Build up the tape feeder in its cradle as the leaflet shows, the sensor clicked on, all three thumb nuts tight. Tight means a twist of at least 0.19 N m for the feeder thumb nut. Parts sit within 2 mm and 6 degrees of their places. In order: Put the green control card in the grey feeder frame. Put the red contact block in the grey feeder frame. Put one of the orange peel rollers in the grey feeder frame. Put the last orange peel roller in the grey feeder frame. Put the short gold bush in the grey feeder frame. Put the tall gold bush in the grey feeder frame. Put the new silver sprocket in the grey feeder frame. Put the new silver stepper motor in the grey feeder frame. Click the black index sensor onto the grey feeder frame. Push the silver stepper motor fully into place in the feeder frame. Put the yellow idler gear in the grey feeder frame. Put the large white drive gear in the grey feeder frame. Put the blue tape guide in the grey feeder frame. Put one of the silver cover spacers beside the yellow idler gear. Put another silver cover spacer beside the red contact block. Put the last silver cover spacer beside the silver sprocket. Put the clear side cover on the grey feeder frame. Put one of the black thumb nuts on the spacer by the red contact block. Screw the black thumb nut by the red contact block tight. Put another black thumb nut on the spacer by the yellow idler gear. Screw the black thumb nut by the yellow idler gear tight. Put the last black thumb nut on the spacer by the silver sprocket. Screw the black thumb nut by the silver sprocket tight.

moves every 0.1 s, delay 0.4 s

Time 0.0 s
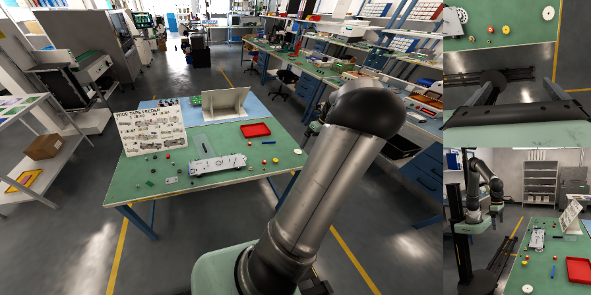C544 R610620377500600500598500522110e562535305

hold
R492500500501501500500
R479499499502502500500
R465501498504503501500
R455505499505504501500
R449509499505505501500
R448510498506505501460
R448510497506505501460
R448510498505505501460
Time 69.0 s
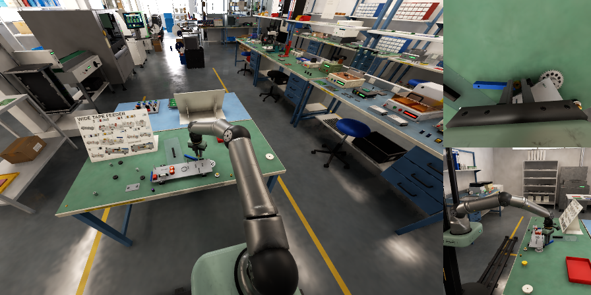C544 R465681417500600501596500471017e517586353

R504511489
R501508497
R499505500
hold
hold
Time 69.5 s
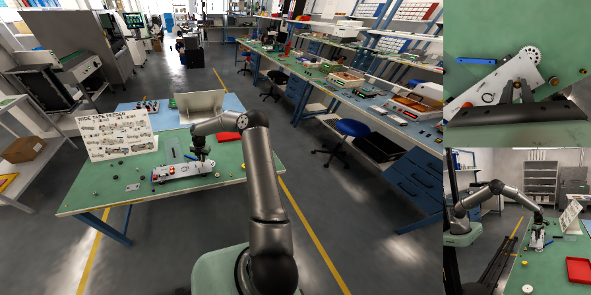C544 R472675399500600501596500471017e527568346

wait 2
R500501500
R500503500501500500500
R500505500
R500504500
R500503500
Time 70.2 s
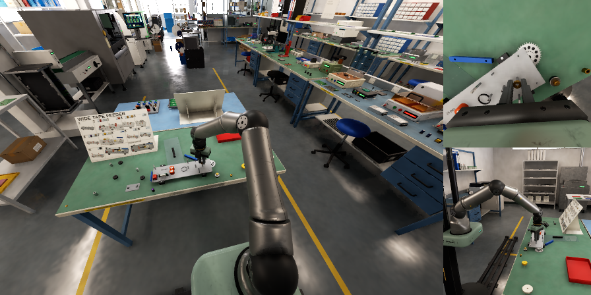C544 R472677399500600500596500471017e527569346

hold
hold
hold
hold
hold
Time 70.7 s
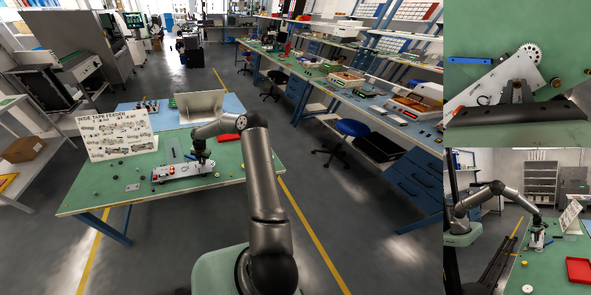C544 R472679399500600501596500471017e526570347

hold
hold
R499505499
R499511499
R499514499
R499513499
R499508500
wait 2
R499501500500500500515
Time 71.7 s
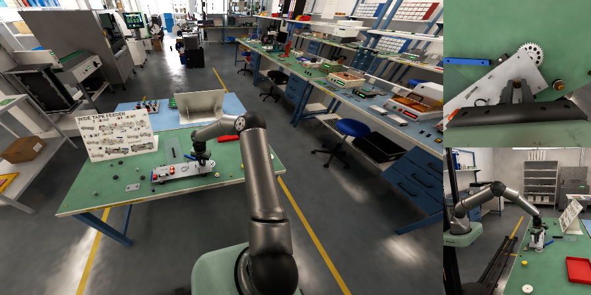C544 R472682399500600501596500471017e525572348

R499500500500500500508
hold
R501499500
hold
hold
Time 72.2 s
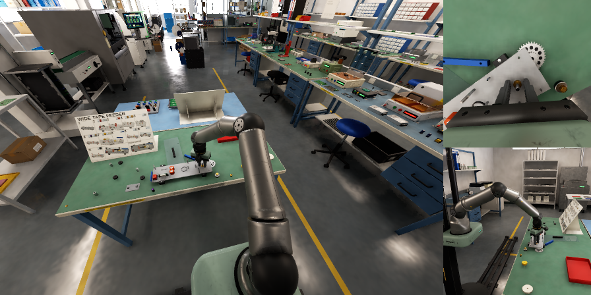C544 R472685399501600501596500471027e525573348

R502489500
R506478498
R520475493
R534479488e529476486
R542485486499500501500
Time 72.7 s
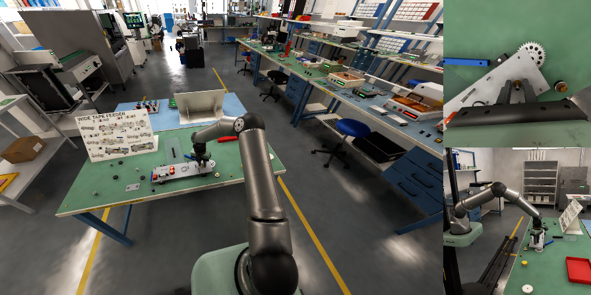C544 R472684398501600501596500471025e525573348

R545491486499500501505
R545495485
R545498484
R545499485
R543500486e526490486
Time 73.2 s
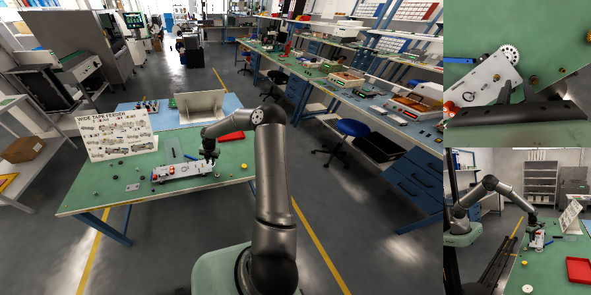C544 R488673393500600501596501471025e536561342

R534503488e521495490
R523507492
R511507497
R503506499
R500504500
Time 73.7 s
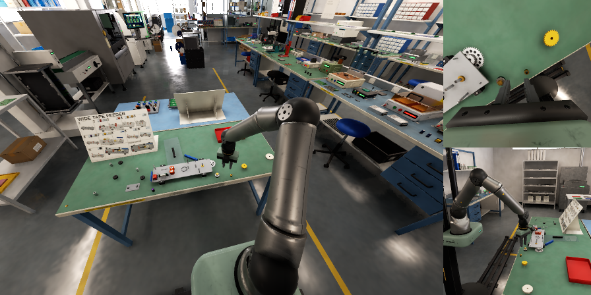C544 R512673385499600501596501470030e551553332

hold
hold
hold
hold
R501513500
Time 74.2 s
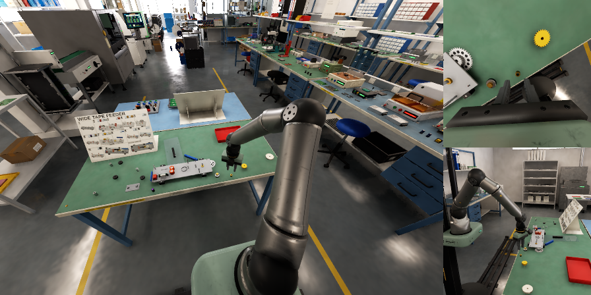C544 R517675383500600501596501471030e554553332

R501526500
R501530500
R501527500
R500520500500500500500
R500512500
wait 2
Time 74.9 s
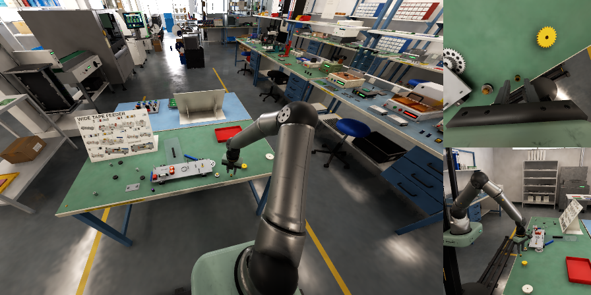C544 R517683384499600500596501471030e553558336

R501500500500500500470
hold
R500500500
hold
hold
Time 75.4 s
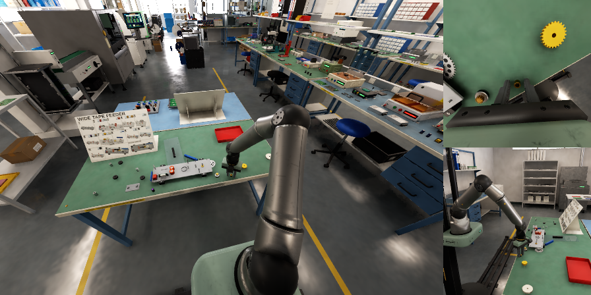C544 R517691384500600500596501471030e552561339

hold
R499488500e504495495
R495476501e504488490
R482470504e495487491
R469471507e486491496
R459478509e479497502
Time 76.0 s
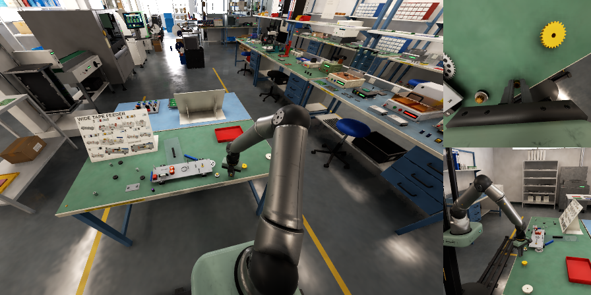C544 R517690383500600500596500471013e552561339

R454486510e475503507
R452492510e473508511
R451494510e472510511
R451495511e471513511
R451496511e470515511
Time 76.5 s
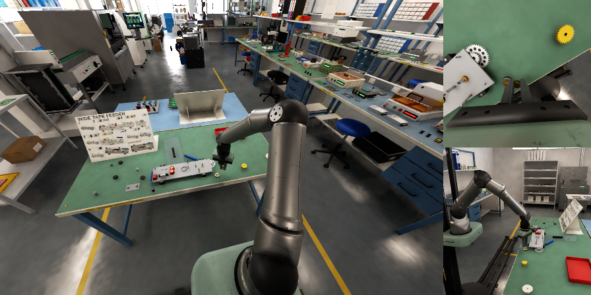C544 R504676387500600500596500471013e547556336

R452497510e469516511
R454499510e470517509
R466505508
R480511504
R491510502
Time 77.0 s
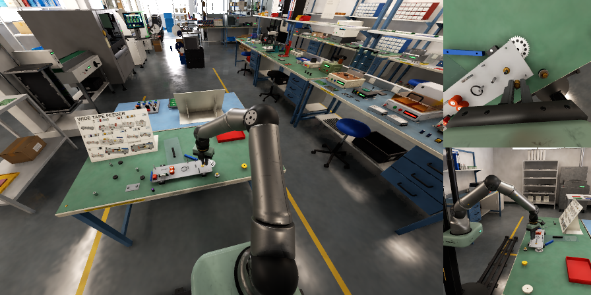C544 R474672393500600500596500471013e532562342

R497508501
hold
hold
R500500500
hold
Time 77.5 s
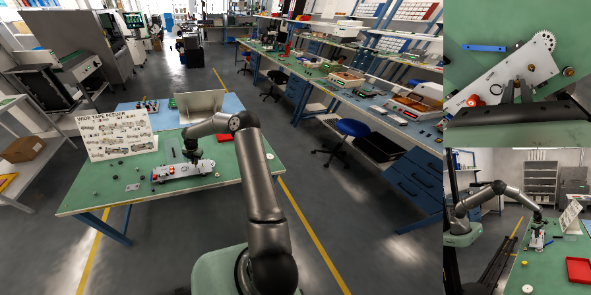C544 R461676396500600500596500471013e520570346

hold
R500502500
R501504500
R501505500
R500504500
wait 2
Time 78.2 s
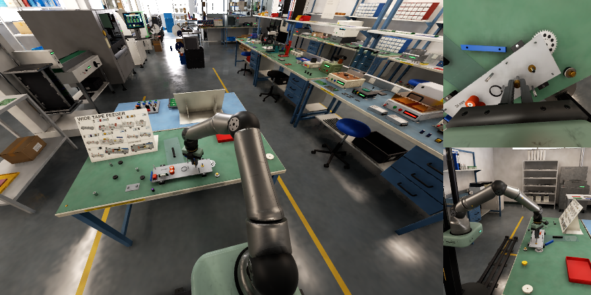C544 R461677396499600500596501471013e520570346

R500500500
hold
R500501500
R500506499
R500511499
R500513500
R500512500
R500508500
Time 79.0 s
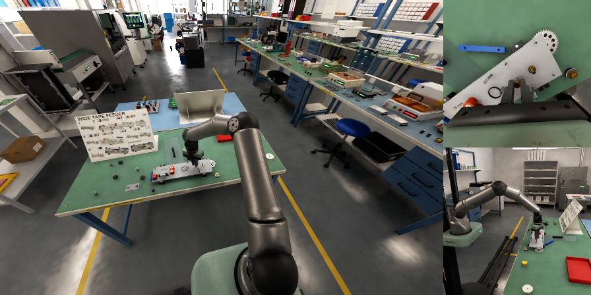C544 R461679396499600500596501471013e520571347

hold
hold
R500501499499500500515
R500500500500500500508
hold
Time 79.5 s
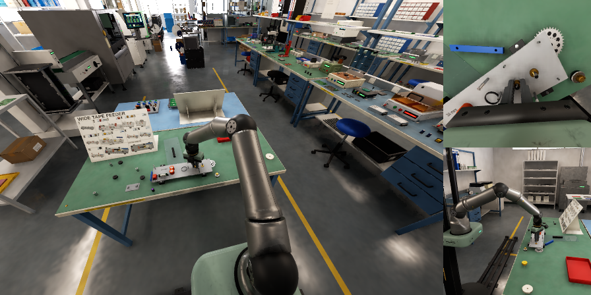C544 R461684396500600500596500471013e519574348

R500499500500500500500
hold
hold
R500486500
R501474501500498500500e507487495
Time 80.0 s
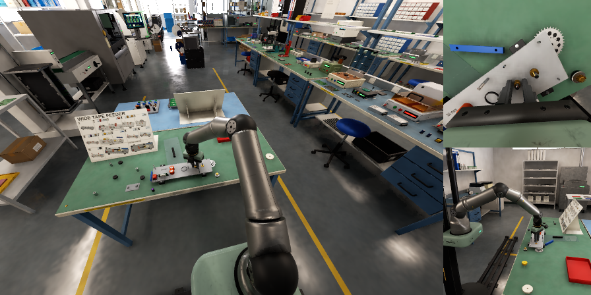C544 R461684396500600500596501471021e519574348

R504473502501491499500e510487495
R507479504502484499500
R508487504502482500500
R508494504502482500521
R508498505502482500500
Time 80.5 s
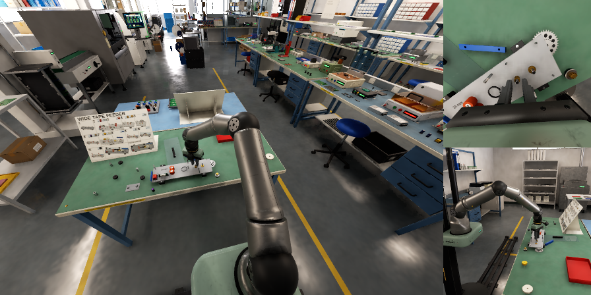C544 R462677396500600500596500474021e520571347

R508499505502482500500
R508500505503482500500
R507500504503482500500
R507499504502482501500e515503502
R508499504502482501500e517504503
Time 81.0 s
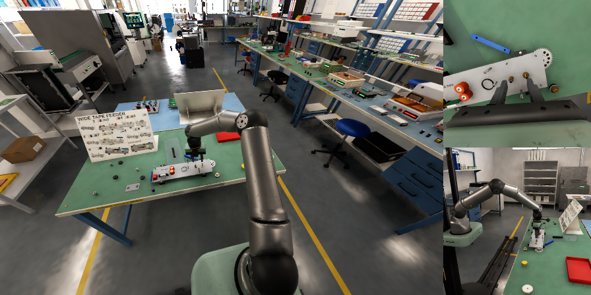C544 R466672398499600504600500508042e526568346

R508500504502482501500
R507500504502482501500
R507500505502482501500
R507499504502482501500
R507499504502482502500
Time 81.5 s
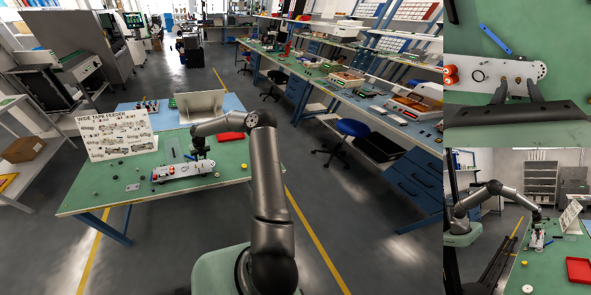C544 R470672401496600508590500543042e533569346

R508499504502482502500
R508500504501482501500
R507500503501482502500
R507500504501482502500e519511502
R508499504501482502500
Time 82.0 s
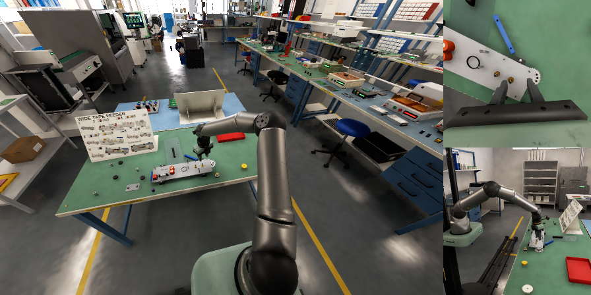C544 R474672403491599510572500569042e541570347

R507499503501482502500
R507499503501482502500
R507500503501482502500
R507500504501482503500
R508499503500482503500
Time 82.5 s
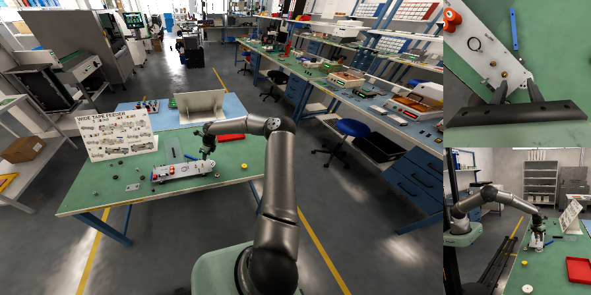C544 R479671405483598507540500591042e550575348

R508499503500482502500
R507500503500482502500e511516503
R507501502500482502500e510517503
R507504502500485502500
R504506501500489502500
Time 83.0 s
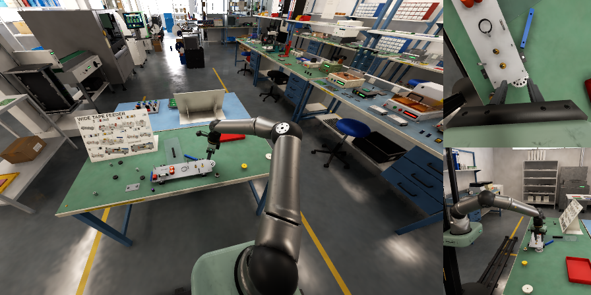C544 R483671407477597501506500600042e558581349

R502507501500494501500
R501508501
R500505500
R500502500
hold
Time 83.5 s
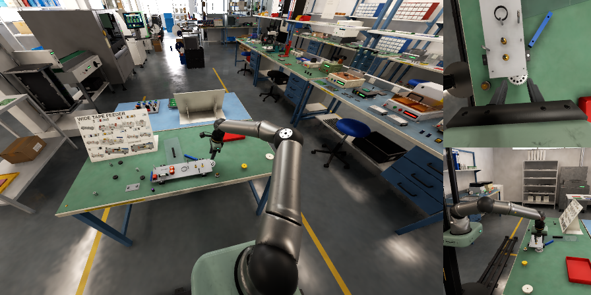C544 R486672408474596494478500598042e563589350

hold
hold
R502509500499500502500
R503518501499500505500
R503525501498500507500
R500527500499500507500
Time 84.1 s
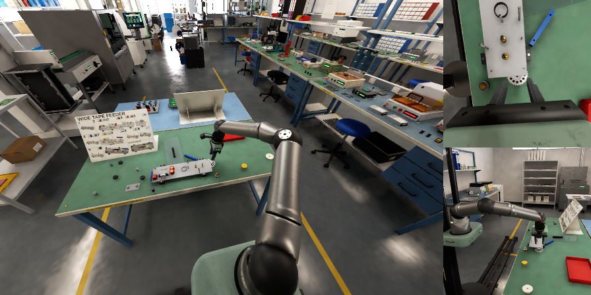C544 R486674408474596494478500597042e562591351

R497523499e505520502
R496514499
R496508499
R498505500
R499502500
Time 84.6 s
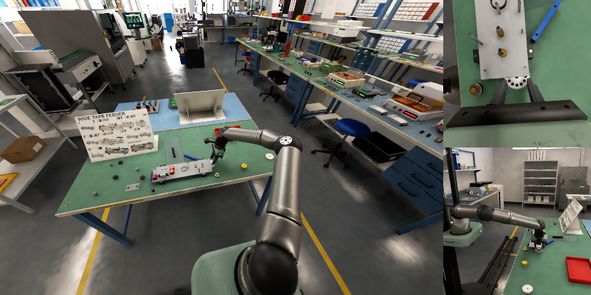C544 R487686408465593492477500597042e566599351

hold
R499500499499500500460
R500500500499500500460
R500500500500500500472
hold
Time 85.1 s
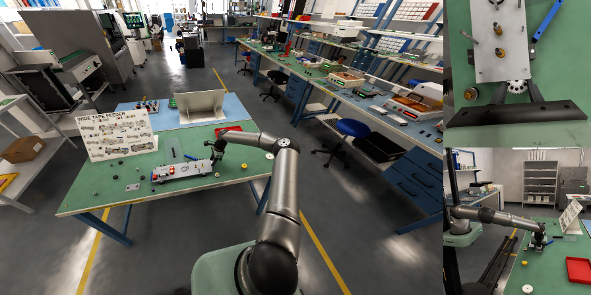C544 R485689408465593492478499597042e566603352

hold
hold
R505500501
R511500503
R517500504
R519500504
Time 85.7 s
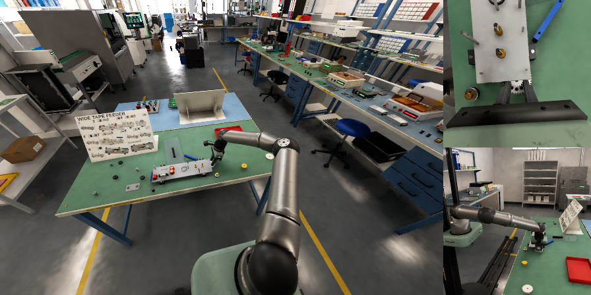C544 R485689408465593492478500597026e566603352

R517500504
R511500503
hold
hold
hold
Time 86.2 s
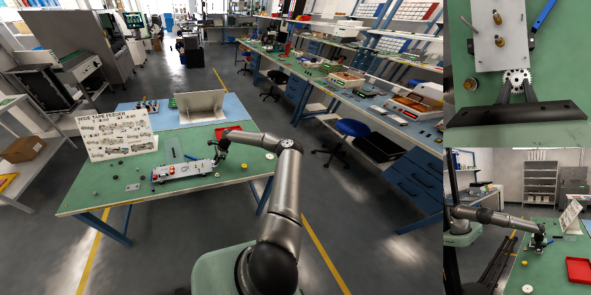C544 R492689409465593492478500597026e569603351

R500500500500500500515
R500500500500500500511
hold
hold
R499500500501500499500
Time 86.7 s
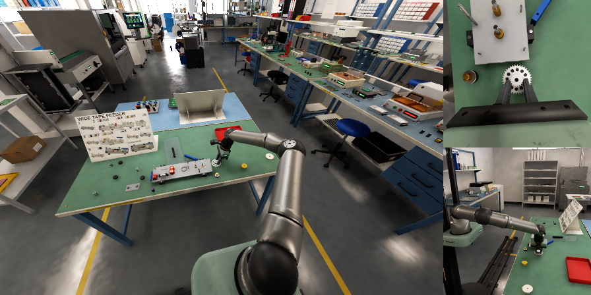C544 R495689410465593492478500597026e570603350

R498500499501500496500
R496500499502500492500
R494500499502500489500
R494500498502500490500
R496500499502500492500
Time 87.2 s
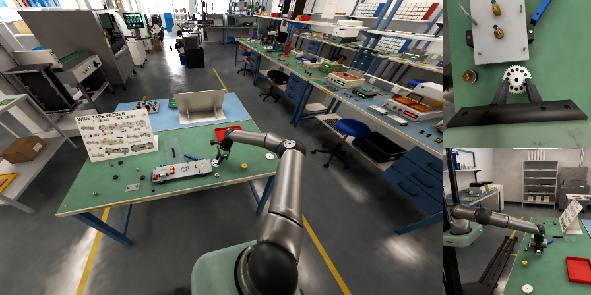C544 R495689410465593492478500597037e570603350

R498500500501500495500
R499500500e498501501
hold
hold
hold
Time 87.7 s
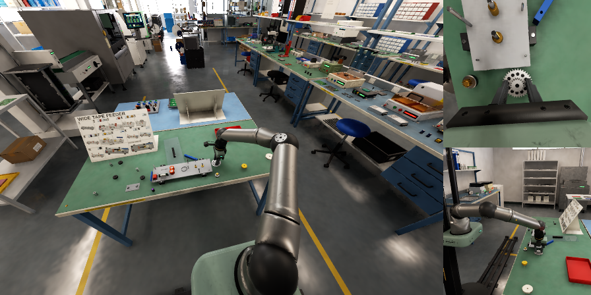C544 R492689409481598496478500597037e561596352

R500500500500500500463
hold
hold
hold
hold
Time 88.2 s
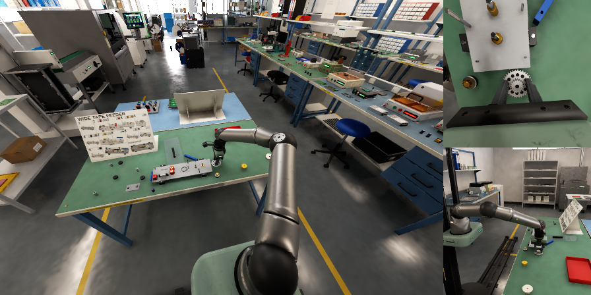C544 R492689409483598496478500597037e560596353

hold
R500486500
R500471500
R500457499
R498449499e503475491
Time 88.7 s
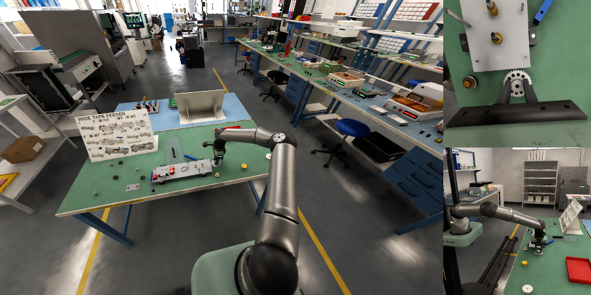C544 R492689409483598496478500597026e560596353

R496445497e502475490
R493446496
R489448494
R483452491
R472466486
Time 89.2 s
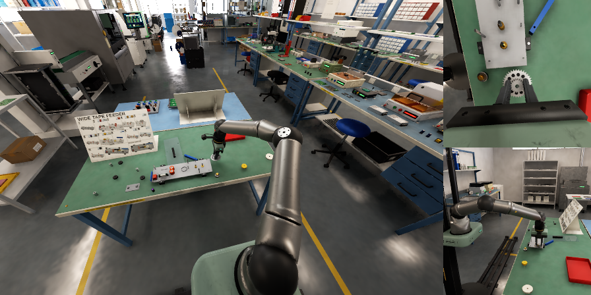C544 R491672409483599496478500597026e562586350

R464484481e484491500
R467513483
R476538487500500501500
R486550492
R493550496e496523512
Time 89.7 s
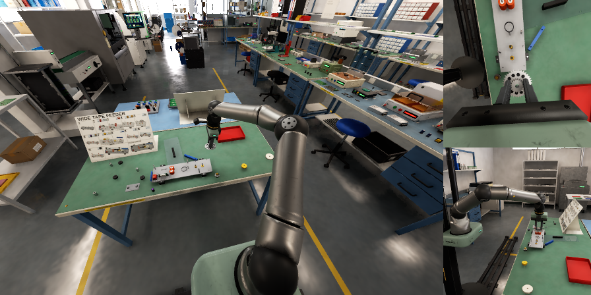C544 R485646406483598496478500598026e557572345

R497544498e497523511
R499535499
R500522499
R500512500
R500505500
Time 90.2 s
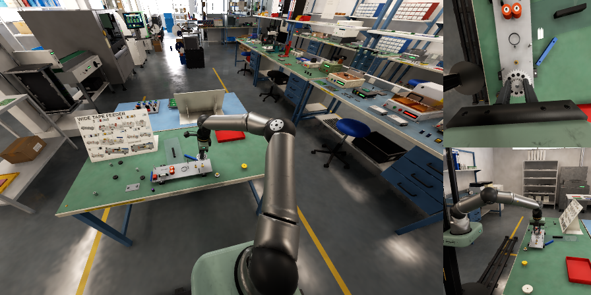C544 R471661398483598496478500597026e551579350

hold
hold
hold
hold
R500501500
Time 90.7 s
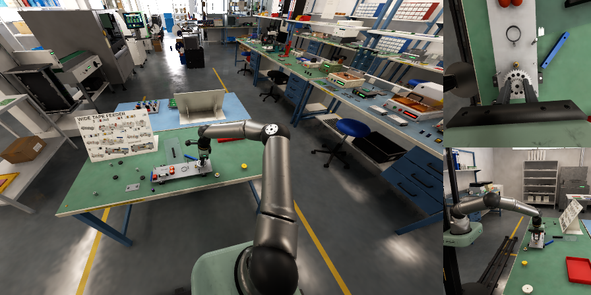C544 R471676398483598496478500597026e550585352

R500503500
R500504500
R501504500
hold
hold
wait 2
